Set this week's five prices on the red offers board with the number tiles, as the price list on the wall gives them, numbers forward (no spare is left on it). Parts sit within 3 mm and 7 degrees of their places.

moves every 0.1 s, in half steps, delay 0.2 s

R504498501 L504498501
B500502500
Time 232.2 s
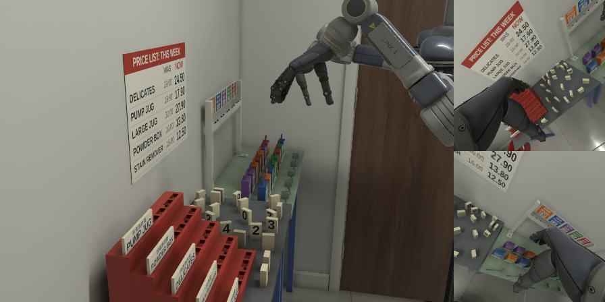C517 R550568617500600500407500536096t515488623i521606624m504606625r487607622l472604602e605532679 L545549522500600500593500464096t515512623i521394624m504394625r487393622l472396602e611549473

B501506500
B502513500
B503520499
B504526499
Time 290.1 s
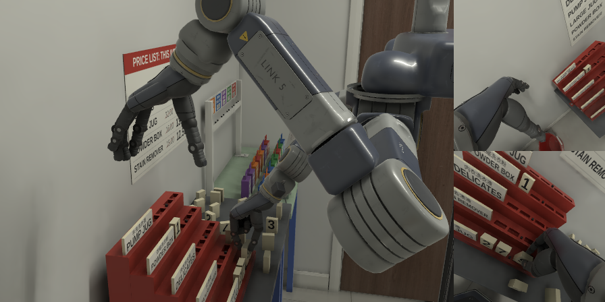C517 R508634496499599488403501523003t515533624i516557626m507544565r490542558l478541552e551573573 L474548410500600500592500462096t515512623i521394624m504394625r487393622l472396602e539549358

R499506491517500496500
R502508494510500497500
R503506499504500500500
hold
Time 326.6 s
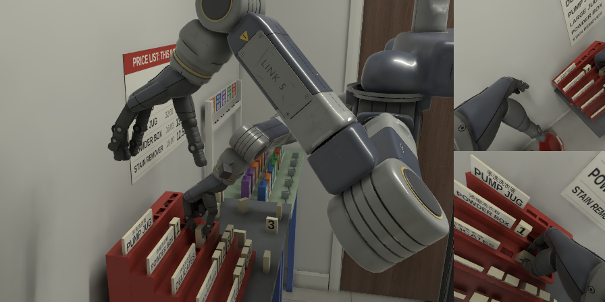C517 R482619488502600494403503525003t515533624i516558626m507545565r490542557l478541552e542574557 L474549410500600500592500461096t515512623i521394624m504394625r487393622l472396602e539548358

hold
hold
hold
R502502501t501506498i501493498
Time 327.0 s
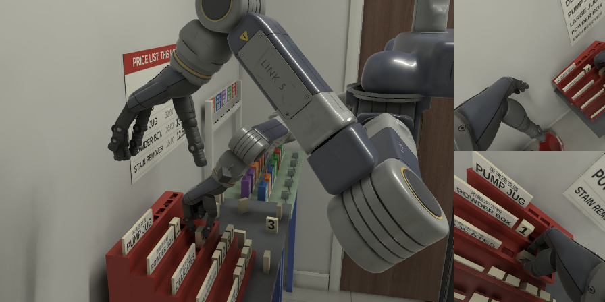C517 R482620488502600495403503525003t515533624i516558626m507545565r490542557l478541552e540573555 L474548410500600500592500461096t515512623i521394624m504394625r487393622l472396602e539548358

R502504501t500503499i500497499
R504502501t500499500i500501500
R504500501t500498500i500502500
R502498501t500497500i499504500
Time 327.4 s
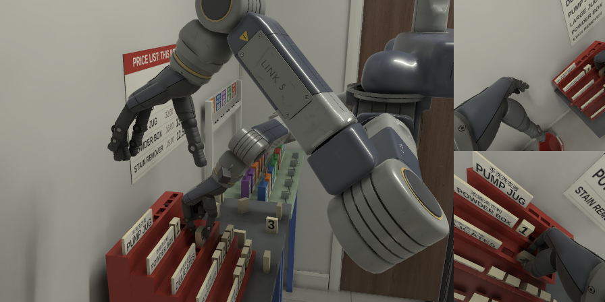C517 R482620487502600495403503525004t515532624i516558626m507545565r490542557l478541552e540573555 L474548410500600500592500462096t515512623i521394624m504394625r487393622l472396602e539548358

R502494501t500496500i499504500
R502484501t500496500i499506500m500499503r500499502l500499502
R503472503502498501500t500499500i499506500m500499505r500499504l500499504
R510456513502486501500m500500504l500499503
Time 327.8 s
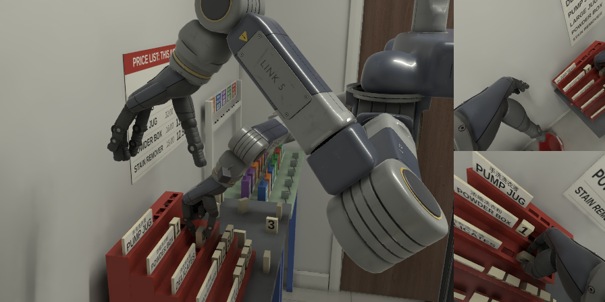C517 R482619488502600495403503525010t515528624i515562626m507544565r490542558l478541552e540573555 L474549410500600500592500461096t515512623i521394624m504394625r487393622l472396602e539549358

R518446525500470500500i500501500m499501504e515476549
R533460548500442500500i500499500m499501503r500500502l501500502e545482587
R545482570502420501500r500500502e575486612
R551494577501416503500m500500502r500500502e590482609
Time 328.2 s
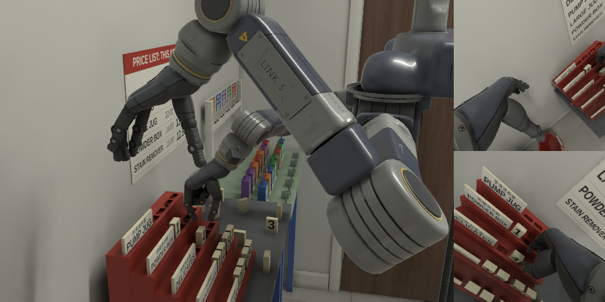C517 R484610491502600497400503508012t515529624i515566626m506544570r490541561l478540555e541570560 L474549410500600500592500462096t515512623i521394624m504394625r487393622l472396602e539548358

R552498575499422502500r500500502l500500502e593482591
R551500572500426500500m500500502r500500502
R548504569500426500500r500500502
R544506567497426501500m500499501l500500501
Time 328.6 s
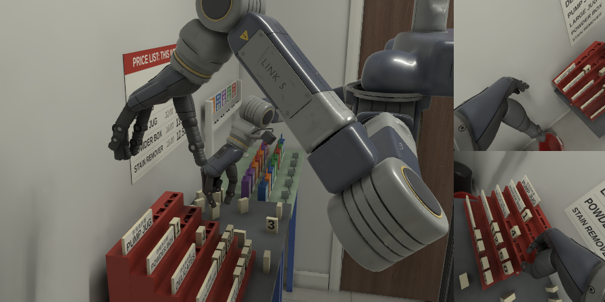C517 R496609510502600500418502443011t515529624i515565626m506544573r490541564l478540558e564565587 L474548410500600500592500461096t515512623i521394624m504394625r487393622l472396602e539549358

R539518563497430501500m500499501r500499501
R536542555497434501500l501499501
R527566541499448502500
R515580521500472500500e509534489
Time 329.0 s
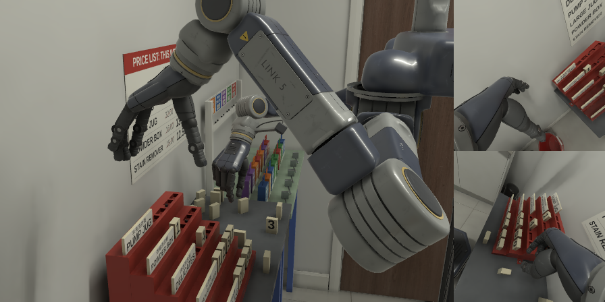C517 R503612522501600500452500412011t515529624i515565626m506543574r490541566l478540559e574568591 L474548410500600500592500462096t515512623i521394624m504394625r487393622l472396602e539549358

R507576505500490500500e504528489
R504554501
R504530501
R502510501
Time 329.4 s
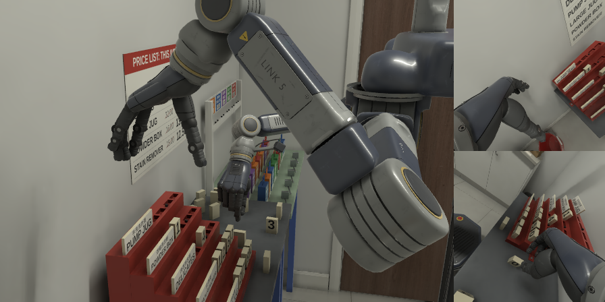C517 R506629526501600499470499405011t515529624i515565626m506543574r490540566l479539560e578575590 L474549410500600500592500462096t515512623i521394624m504394625r487393622l472396602e539549358

hold
hold
R503506499
R501514498
R501522498
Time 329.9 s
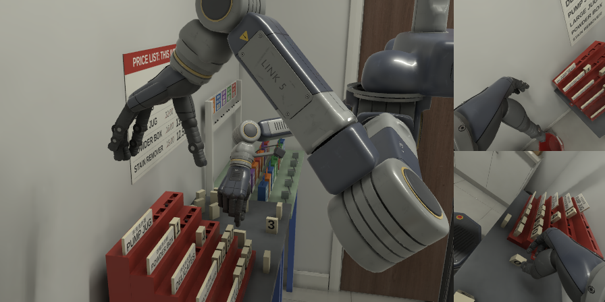C517 R506631526500600499469500405011t515529624i515565626m506543574r490540566l479539560e578578589 L474548410500600500592500462096t515512623i521394624m504394625r487393622l472396602e539549358

R502528501
R504528501
R504522501t500504500i501494500
R502516501t500505500
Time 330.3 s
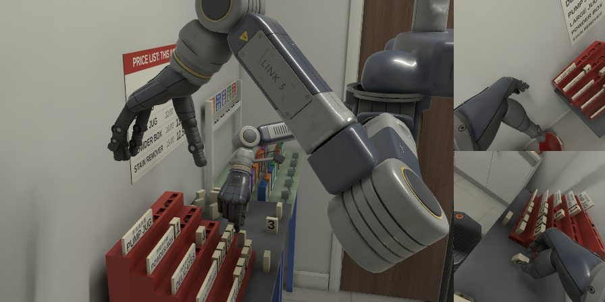C517 R506637526501600499469500405011t515529624i515565626m506543574r490540566l479539560e579581587 L474549410500600500592500462096t515512623i521394624m504394625r487393622l472396602e539549358

R502510501t500505500i501493500
Rt500505500i501493500
Rt500501499i500497499
Rt500506498i501493497m500500498r500500499l500500499
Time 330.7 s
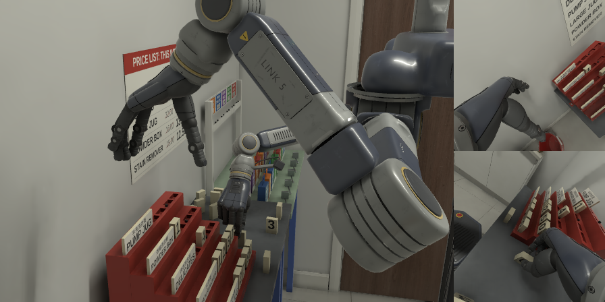C517 R506640526501600499469500405004t515533625i516559626m506543574r490540566l479539560e579582586 L474548410500600500592500462096t515512623i521394624m504394625r487393622l472396602e539549358

R502496501500502500500t501507497i501492496m500500497r500500497l500500497
R502484501501514498500t501509498m500500497l501500497
R502468501499530497500i501493498m500500497r500500497e514486514
R502448501497554497500t501508498m500500497r500500497l501501497e529486518
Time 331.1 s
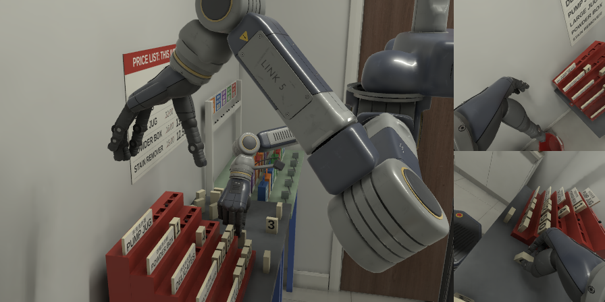C517 R506640526501600499469500405003t515533624i516558625m506543573r490540565l479539559e579582586 L474549410500600500592500462096t515512623i521394624m504394625r487393622l472396602e539549358

R501428498495576496500m500500497e543520500
R487416488494588498500i501492498m500500497r500500497e529562466
R471414475493592497500m500500497r500501497l500500498e489582435
R453426462493594497500e446580409
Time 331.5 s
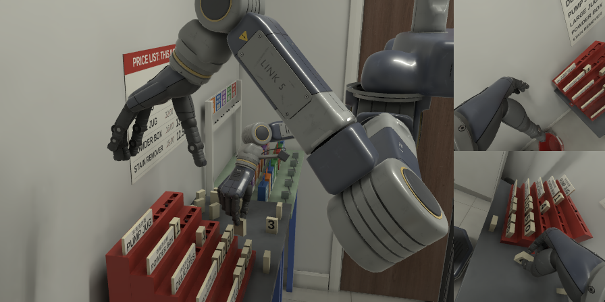C517 R506629526503600497435500424003t515534624i516558626m506544569r490540561l479540555e586582588 L474548410500600500592500461096t515512623i521394624m504394625r487393622l472396602e539549358

R438444449493594497500m500500497l500501499e412548408
R439464447494586500500
R451484455496570500500m500501498r499501499l500501499
R470504468497548501500
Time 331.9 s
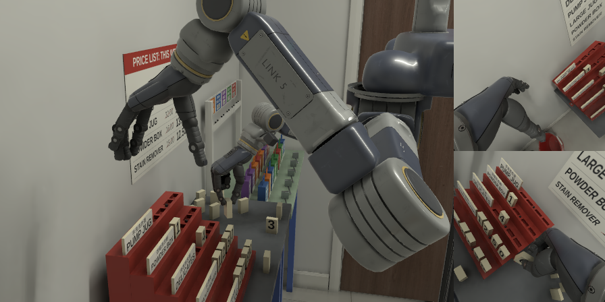C517 R496613518500599490401498484003t515533624i516558626m506544566r490541558l479540553e576597572 L474548410500600500592500462096t515512623i521394624m504394625r487393622l472396602e539548358

R486518486499524502500
R500520496
hold
hold
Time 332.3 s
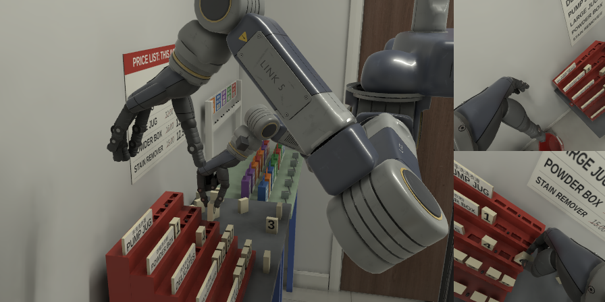C517 R487613511495599488403498522003t515533624i516558626m506545564r490541558l478541552e565597562 L474549410500600500592500461096t515512623i521394624m504394625r487393622l472396602e539548358

R502500501
hold
hold
hold
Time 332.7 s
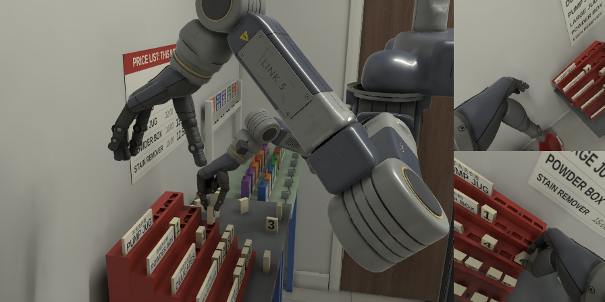C517 R487614511495599488403498522003t515533624i516558626m506545564r490541558l478541552e566597562 L474548410500600500592500461096t515512623i521394624m504394625r487393622l472396602e539548358

R502500501498502499500
R500506500
R498508499498502499500
R500508500
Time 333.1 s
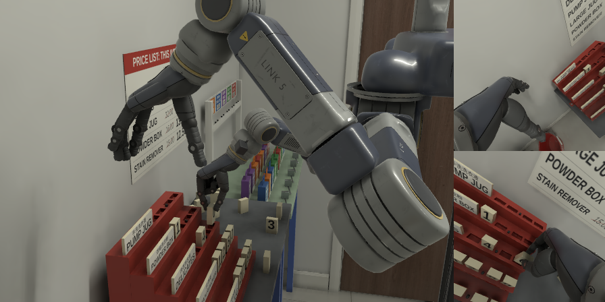C517 R487614510496599488403498523003t515533624i516558626m506545564r490541558l478541552e565597562 L474548410500600500592500462096t515512623i521394624m504394625r487393622l472396602e539548358

R502508501
R503506503
R502502505502500501500
R503502499510500497500
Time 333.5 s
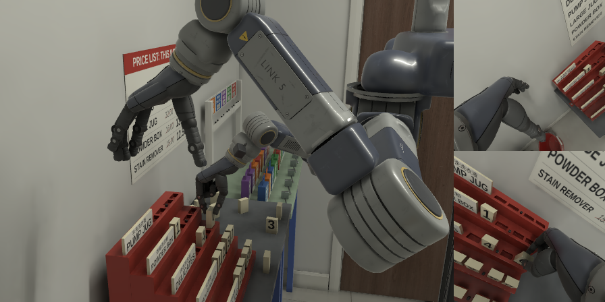C517 R487616510496599487403499524003t515533624i516558626m506545564r490541558l478541552e566598562 L474549410500600500592500462096t515512623i521394624m504394625r487393622l472396602e539548358

R501504492517500496500
R499506491516500498500
R500508494510500497500
R503508499
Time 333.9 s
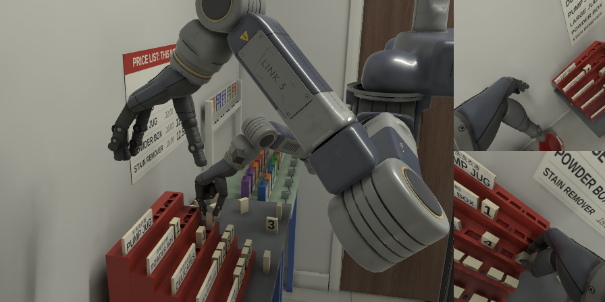C517 R487617510498600495403499523003t515533624i516558626m506545564r490541558l478541552e563597561 L474548410500600500592500462096t515512623i521394624m504394625r487393622l472396602e539548358

R504504501502500501500
hold
hold
hold
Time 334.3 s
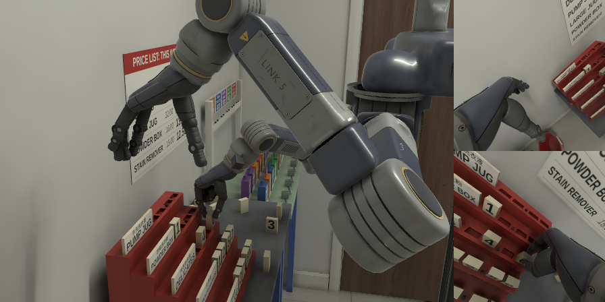C517 R487619509498600499403498523003t515533624i516558626m506545564r490541558l478541552e562596560 L474548410500600500592500462096t515512623i521394624m504394625r487393622l472396602e539548358

R502502501t500504499i501495498
R502504501t500501500i500499500
R502502501t500499500i500502500e496496505
R502500501t500498500i499503500
R502498501t500497500i499504500
R504494501t500495500i499507500m500500502r500500501l500500501
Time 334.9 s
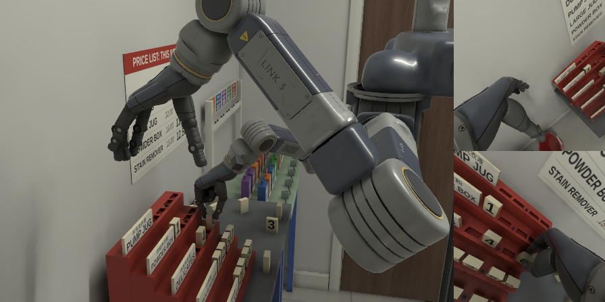C517 R486619509498600499403498524005t515532624i516559626m506545564r490541558l478541552e561596560 L474549410500600500592500462096t515512623i521394624m504394625r487393622l472396602e539549358

R504482501t500497500i499505500m500499505r500498503
R502470505500498500500t500499500m500500504r500499506l501497503
R497466523502488501500t500501500m500499506l501498505
R492470546506476502500m500499505r500500504
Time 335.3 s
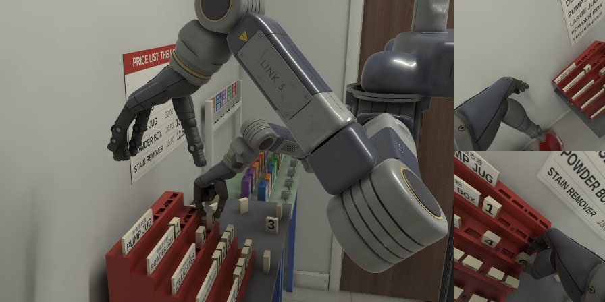C517 R487617509498600499403499524012t515528624i515565626m506545566r490541559l478541553e561595561 L474549410500600500592500461096t515512623i521394624m504394625r487393622l472396602e539549358

R485482580509458504500
R479492606512444507500r500500502l500500502e556482570
R476498620513436510500m500501502
R477502622514432512500e559466567
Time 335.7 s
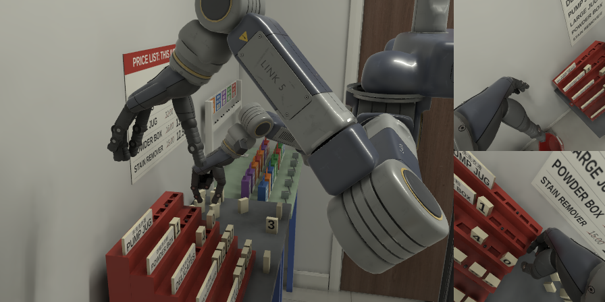C517 R484611519497600503400497504011t515529624i515566626m507543573r490540564l479539558e564592568 L474549410500600500592500462096t515512623i521394624m504394625r487393622l472396602e539549358

R478502618512436513500l500500501e547462555
R479500612510440513500
R481510600507446514500
R485530586506454513500
